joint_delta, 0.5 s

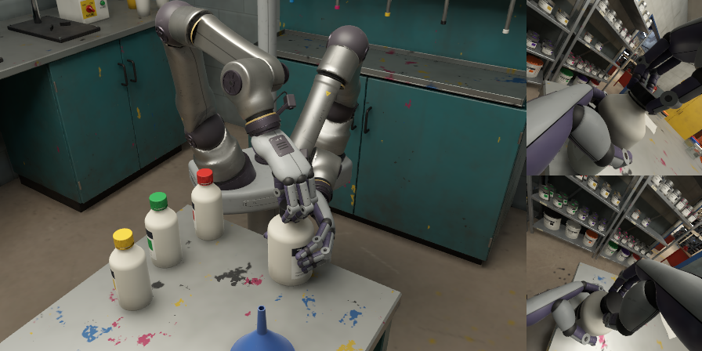R joints -18 18 96 -30 38 17, 557 -192 166, -1 0 -100, 97 24 -1, 35, tips 15 26 136, 25 77 138, 6 78 138, -14 72 134. L joints -42 51 107 16 -46 57, 561 -204 79, 29 -92 -26, -95 -30 0, 79, tips 16 -4 137, 27 -100 138, 5 -99 138, -16 -100 134. Camera 1263 -525 725, -79 31 -53, 37 93 -1

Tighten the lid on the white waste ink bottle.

R467500564282544880485t508532490i498479494m500488496r500501500 L500500500502499499485t502463495i500518500m500511498r499507500
